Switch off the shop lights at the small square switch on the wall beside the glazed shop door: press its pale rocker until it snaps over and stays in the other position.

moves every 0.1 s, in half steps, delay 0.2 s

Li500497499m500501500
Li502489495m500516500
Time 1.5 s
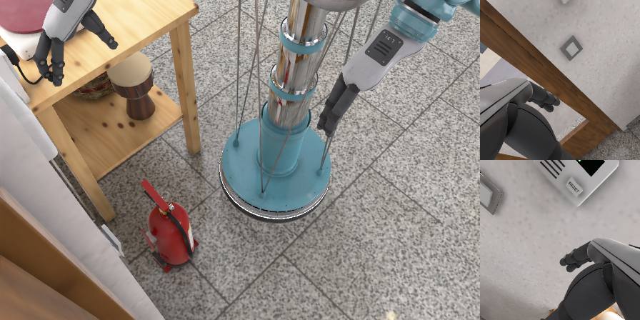C559 R438637382500600500428500431096t515488623i521606624m504606625e455603471 L548629354500600500572500569096t515512623i521394624m504394625e630612385

Li502492496m500521501
Li502492496m499516502
Li502492496m499520498
Li501492496m500520496
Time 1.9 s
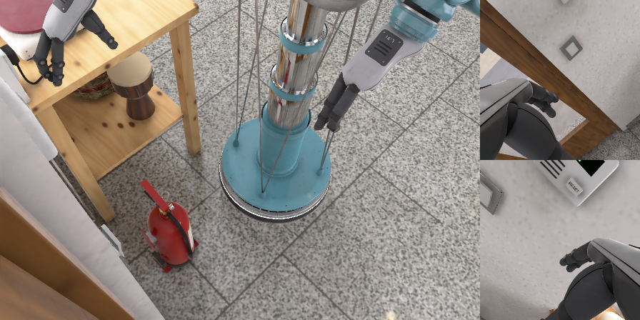C559 R438637382500600500428500431096t515488623i521606624m504606625e455603471 L548629354500600500572500569096t515512623i523389622m504412626e630612385

Li501492495m501519495
Li501492495m501518493
Li501492495m501517492
Lm501516491
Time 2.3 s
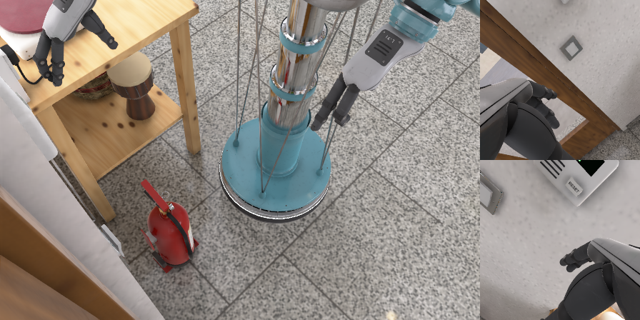C559 R438637382500600500428500431096t515488623i521606624m504606625e455603471 L548629354500600500572500569089t515512623i524381618m504435621e630612385

Li500492495m501515491
Li500493494m500513492
Li500493494m500512493
Li501493494
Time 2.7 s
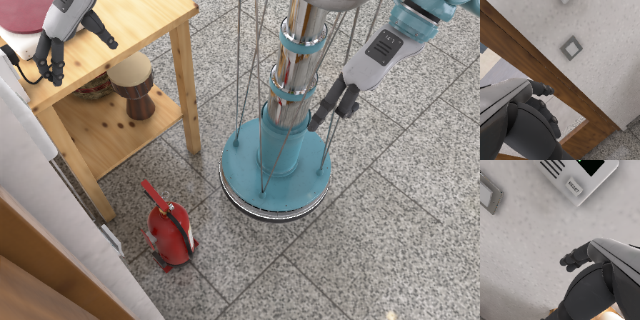C559 R438637382500600500428500431096t515488623i521606624m504606625e455603471 L548629354500600500572500569083t515512623i525372613m505455610e630612385

L496502499i501493494
L479514490497502503500i501493494m500501499
L459528482494504506500i501493493
L437542476493504507500i501494494
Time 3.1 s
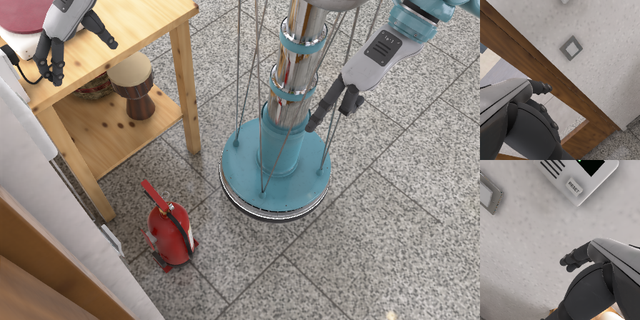C559 R439637382500600500428500431096t515488623i521606624m504606625e455603471 L547630353499600499572501569083t515512623i525367608m505462606e629613385

L422552472492504509500
L413556469490506510500i500496496
L413556469489508512500
L413558469490506513500
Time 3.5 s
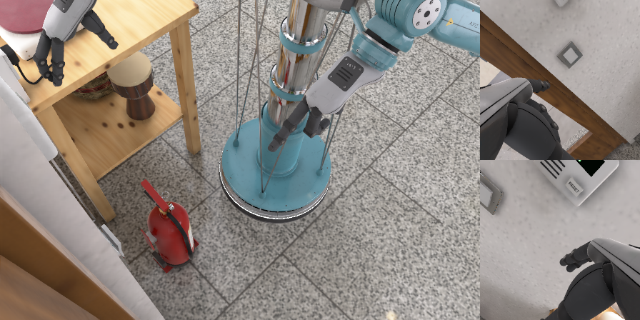C559 R438637382500600500428500431096t515488623i521606624m504606625e455603471 L531641347494600494575508566085t515512623i526363604m505462605e619619384

L413558469490506513500i500500499
L412558468490506513500
L412558468490506513500
L413556466490506513500i500497497
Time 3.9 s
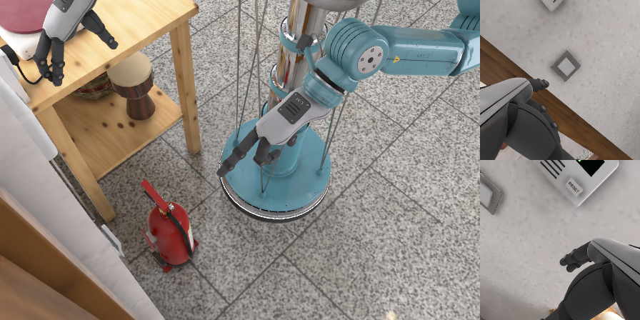C559 R439637382500600500428500431096t515488623i521606624m504606625e455603471 L515651341486598489576518562085t515512623i525362604m505462605e609623385

L413556466490506513500
L412554465490506513500
L412552462490506513500i500500499
L419546460490506513500
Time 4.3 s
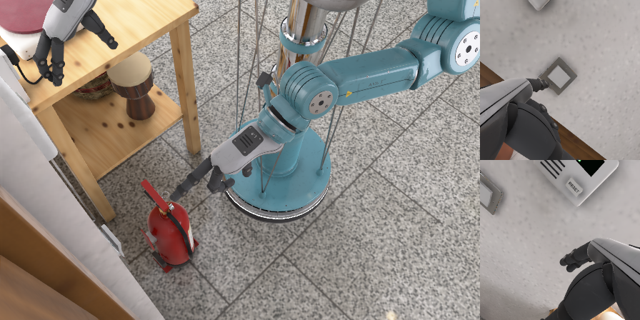C559 R439637382500600500428500431096t515488623i521606624m504606625e455603471 L496663334478596484577528557086t515512623i525361602m505462605e594626385

L430538463492504511500
L446524467494504509500i501497497
L463514475497502506500
L481506485
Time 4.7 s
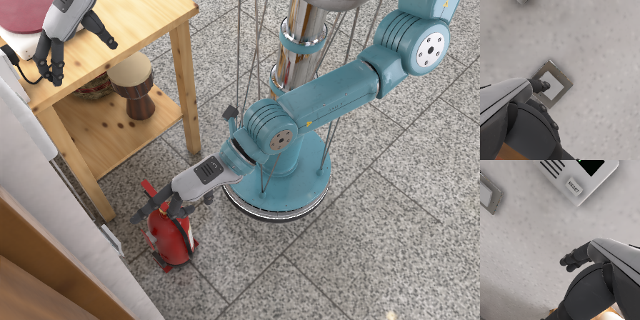C559 R438637382500600500428500431096t515488623i521606624m504606625e455603471 L479672326470593479577537552084t515512623i525364606m505462605e577624383

L496502493499500501500i500500499
hold
hold
Li500497497
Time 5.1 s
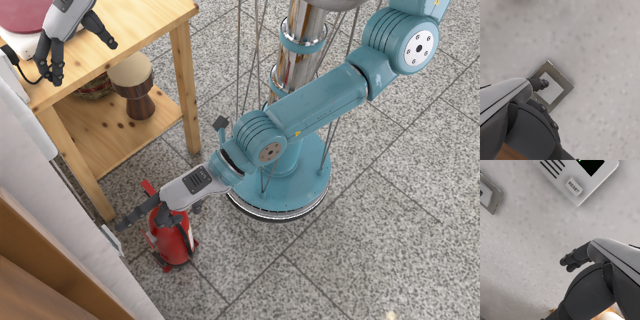C559 R438637382500600500428500431096t515488623i521606624m504606625e455603471 L476673323468592478577539551085t515512623i526362603m505462605e570621380

L499498499
L496496496
L494496492i500500499
L493496490
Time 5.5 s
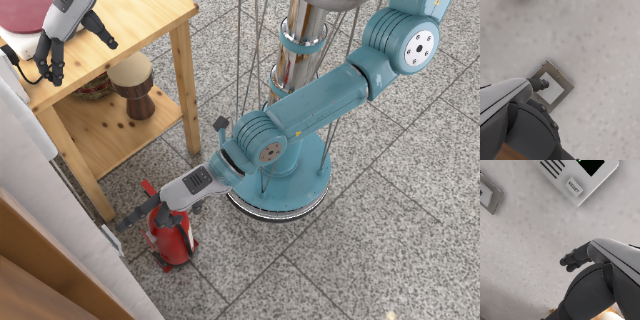C559 R438637382500600500428500431096t515488623i521606624m504606625e455603471 L475673323468592478577539551086t515512623i526361602m505462605e570621380

L493496490
L493496493i500497497
L491498492
L491498492i501494493
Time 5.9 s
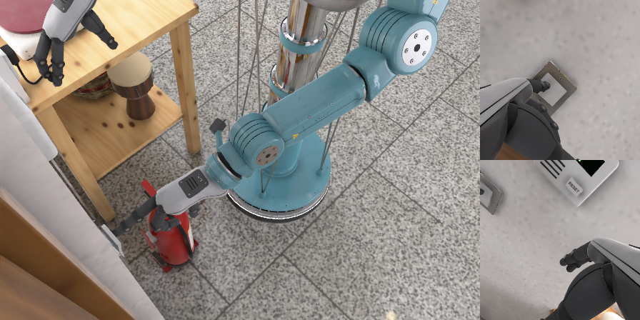C559 R438637382500600500428500431096t515488623i521606624m504606625e455603471 L474672321468592478577539551084t515512623i525364605m505462605e568619378

L500500500i501494493
hold
Li500494493
Li500494493
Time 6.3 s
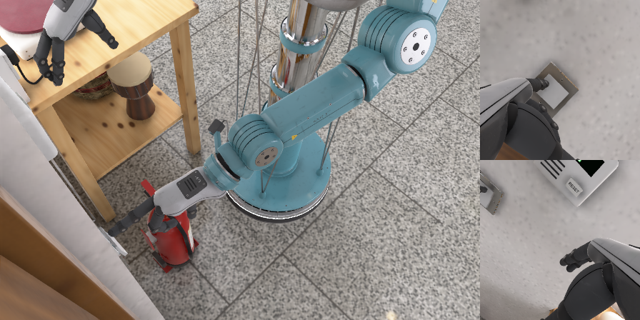C559 R438637382500600500428500431096t515488623i521606624m504606625e455603471 L474672320467592478577539551087t515512623i526359600m505462605e568619378

Li499494493
hold
Lt500496501i498511512m500494505
L509498508t500495501i495552533m499455520
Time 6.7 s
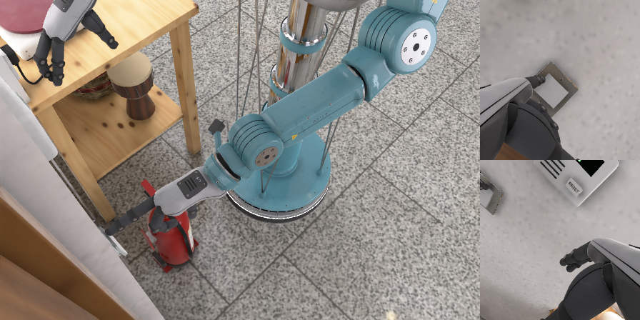C559 R439637382500600500428500431096t515488623i521606624m504606625e455603471 L474672320467592478577539551089t515512623i526354594m505462605e568619378

L526494519t500501500i494557532m499435519
L544492532i496535517
L557486541i499500500m499471501
L557486544i501486497m500489499
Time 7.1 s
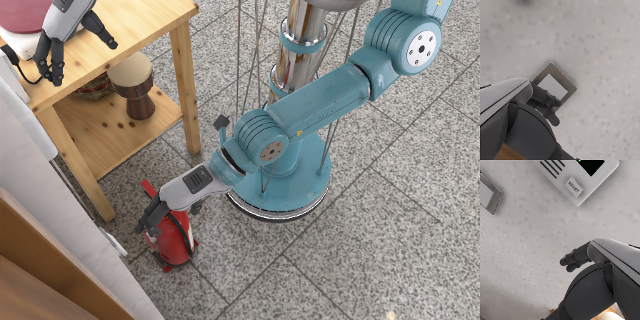C559 R438637382500600500428500431096t515488623i521606624m504606625e455603471 L478671324468592478577539551089t515511623i520409628m504405626e575623381

L552486539i501487496
L533492526i501494498
hold
L501500501
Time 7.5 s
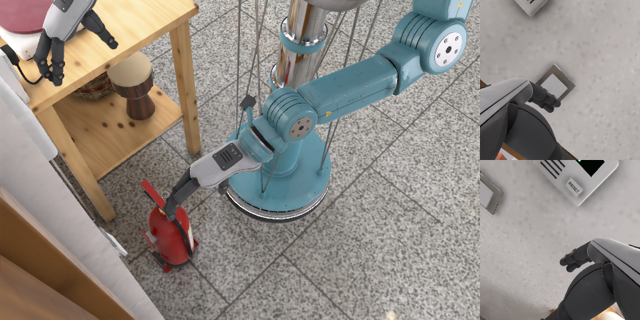C559 R439637382500600500428500431096t515488623i521606624m504606625e455603471 L488668331468592478576539551096t515512623i521396625m504394626e586627386

hold
hold
hold
hold
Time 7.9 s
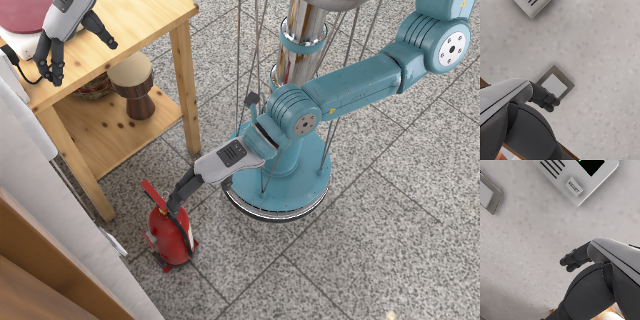C559 R438637382500600500428500431096t515488623i521606624m504606625e455603471 L489668332468592478577539551096t515513623i521394624m504394626e588627387

hold
hold
hold
hold
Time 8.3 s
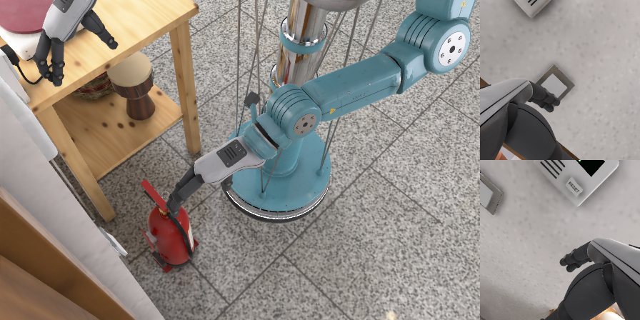C559 R438637382500600500428500431096t515488623i521606624m504606625e455603471 L489668332468592478577539551096t515513623i521394624m504394626e588627387

hold
hold
hold
hold
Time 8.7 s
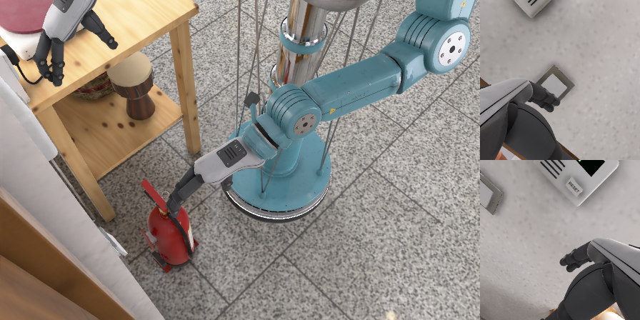C559 R439637382500600500428500431096t515488623i521606624m504606625e455603471 L489668332468592478577539551096t515513623i521394624m504394626e588627387

done
